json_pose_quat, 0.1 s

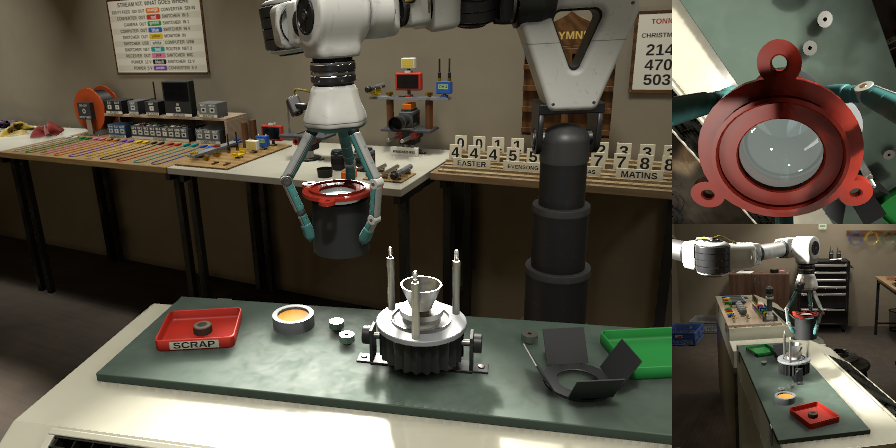R 548 -436 1073, 1 0 -100, -37 93 0, 73, tips 0 -43 199, 38 23 199, -37 22 199. Base. Camera 1385 -335 1364, -94 -12 -32, -11 99 -5
{"arm": {"position": [0.548, -0.436, 1.073], "rotation": [0.003, -0.188, 0.982, -0.002], "gripper": 0.073, "thumb": [0.000, -0.043, 0.199], "index": [0.038, 0.023, 0.199], "middle": [-0.037, 0.022, 0.199]}, "base": [0.000, 0.000, 0.000]}

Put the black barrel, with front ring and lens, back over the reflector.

{"arm": {"position": [0.548, -0.373, 1.108], "rotation": [0.001, -0.188, 0.982, 0.000], "gripper": 0.059, "thumb": [0.000, -0.025, 0.196], "index": [0.016, 0.009, 0.194], "middle": [-0.016, 0.009, 0.195]}}
